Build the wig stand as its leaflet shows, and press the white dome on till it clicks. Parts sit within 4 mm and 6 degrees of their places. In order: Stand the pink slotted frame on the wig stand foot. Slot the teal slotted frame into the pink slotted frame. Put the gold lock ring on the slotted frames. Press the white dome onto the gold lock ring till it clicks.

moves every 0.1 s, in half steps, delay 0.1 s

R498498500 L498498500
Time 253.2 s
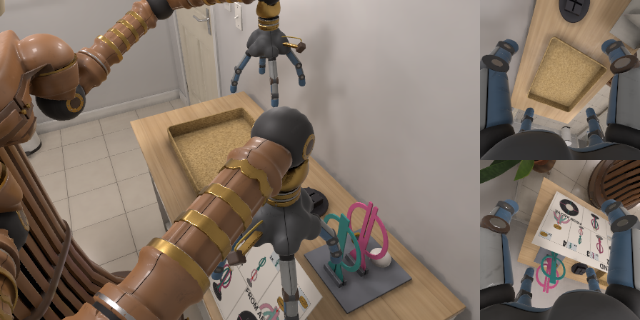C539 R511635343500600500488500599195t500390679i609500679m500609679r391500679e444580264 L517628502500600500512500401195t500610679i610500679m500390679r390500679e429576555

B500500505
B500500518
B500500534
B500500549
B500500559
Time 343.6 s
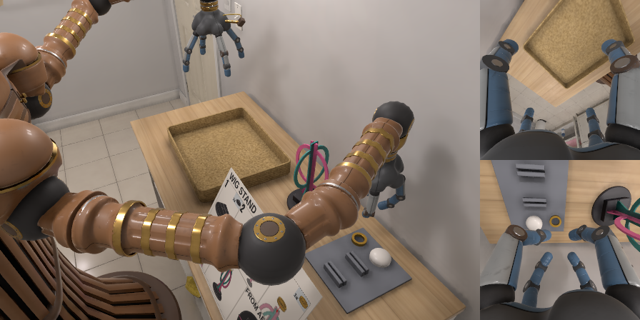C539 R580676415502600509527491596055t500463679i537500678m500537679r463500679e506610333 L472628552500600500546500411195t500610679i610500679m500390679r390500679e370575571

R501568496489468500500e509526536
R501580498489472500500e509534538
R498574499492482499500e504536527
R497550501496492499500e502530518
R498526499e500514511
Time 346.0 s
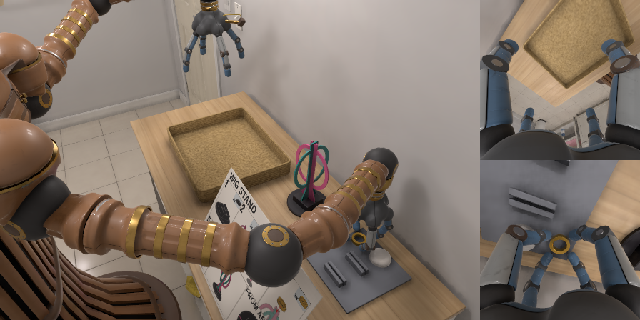C539 R581711415500600500502500600055t500463679i537500678m500537679r463500679e507628342 L472628552500600500546500411195t500610679i610500679m500390679r390500679e370575571

hold
Rt500502500i498500500m500498500r502500500
Rt500504500i496500500m500496500r504500500
Rt500505500
Rt500505500i496500500m500496500r504500500
Rt500504500i496500500m500496500r504500500
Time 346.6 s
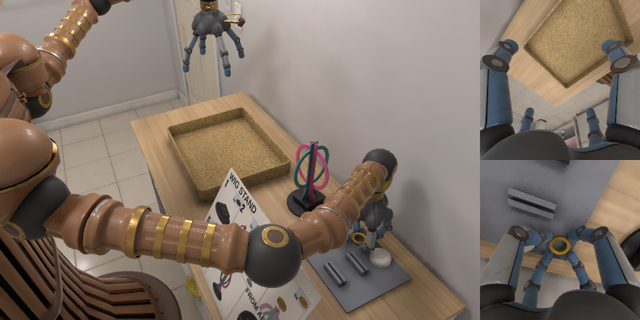C539 R581712415500600500502500600049t500466679i535500678m500535678r466500679e507628342 L472628552500600500546500411195t500610679i610500679m500390679r390500679e370575571

Rt500504500i496500500m500496500r504500500
Rt500504500i496500500m500496500r504500500
Rt500504500i496500500m500496500r504500500
R496502499t500501500i499500500m499500500r501500500
Rt500504498i494500497m500494497r507500497
Rt500509496i487500494m500487494r513500494
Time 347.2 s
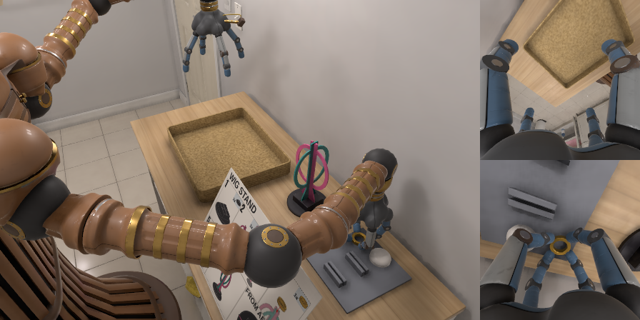C539 R581712415500600500502500600039t500471679i530500679m500530679r470500679e507628342 L472628552500600500546500411195t500610679i610500679m500390679r390500679e370575571

Rt500512494i483500491m500482491r518500491
R497498501i484500492
R497482501m500484492e502486507
R498462499
R499436497i485500493
R496418500
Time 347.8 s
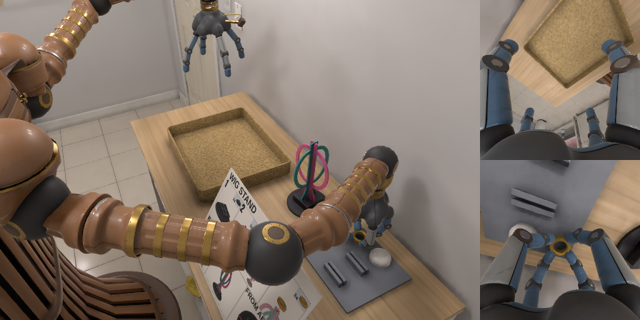C539 R581708415500600499502501600036t500473678i529500678m500529678r471500678e507625342 L472628552500600500546500411195t500610679i610500679m500390679r390500679e370575571

R494404504e505454509
R493396506e502446507
R490392509e504446512 Le509504499
R489392511e500448515
R484396518e503452525
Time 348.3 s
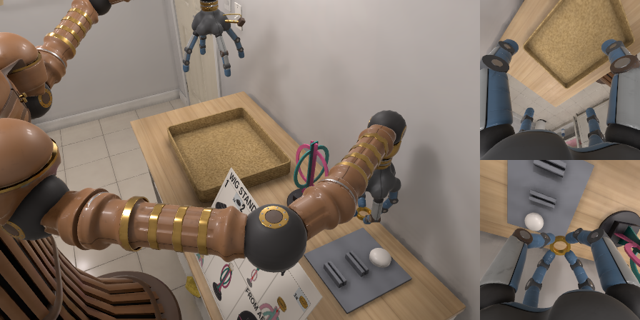C539 R580682417501600500502500600036t500473678i529500678m500529678r471500678e508611340 L472628552500600500546500411195t500610679i610500679m500390679r390500679e370575571

R480398522e501452526
R473402530m501485493e501454530
R468404537e499454534
R462412547e498454538
R455424555
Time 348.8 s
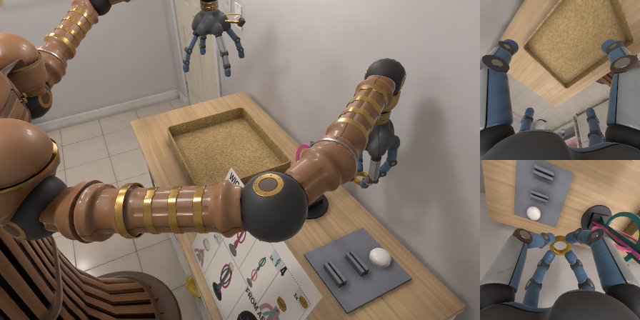C539 R574654424501600500502500600036t500473678i529500678m500529678r471500678e507597344 L472628552500600500546500411195t500610679i610500679m500390679r390500679e370575571

R446438565
R442452570e501480548
R438468575e500484549
R435482578e501490552
R439506573e502506548
